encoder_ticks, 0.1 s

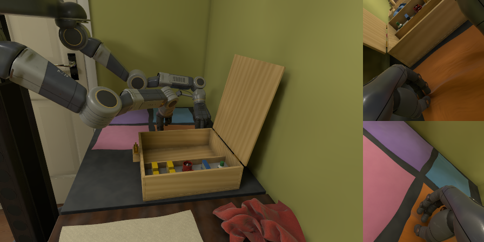R joints -22 58 -62 39 82 -58 -61, 431 231 16, 0 1 -100, -26 97 1, 14, tips 14 28 125, 23 61 125, 7 52 126, -10 40 66, -21 39 59. L joints 19 56 -2 26 40 -86 -97, 609 266 14, 0 -1 -100, -26 97 -1, 0, tips 16 -42 122, 24 -58 125, 6 -57 124, -10 -42 56, -22 -42 51. Torso joints 564. Base. Camera 579 -656 469, -5 91 -40, 100 8 5
1798,2713,1339,2486,2986,1384,1355,14,14,28,125,23,61,125,7,52,126,-10,40,66,-21,39,59,2266,2689,2020,2344,2503,1073,943,0,16,-42,122,24,-58,125,6,-57,124,-10,-42,56,-22,-42,51,564,0,0,2048

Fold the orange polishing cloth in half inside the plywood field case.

1797,2711,1339,2480,2986,1384,1350,4,15,37,123,23,58,124,6,48,124,-10,40,64,-21,39,58,2267,2690,2019,2338,2500,1076,940,0,16,-45,121,23,-54,124,6,-54,123,-10,-42,56,-21,-42,51,563,0,0,2048
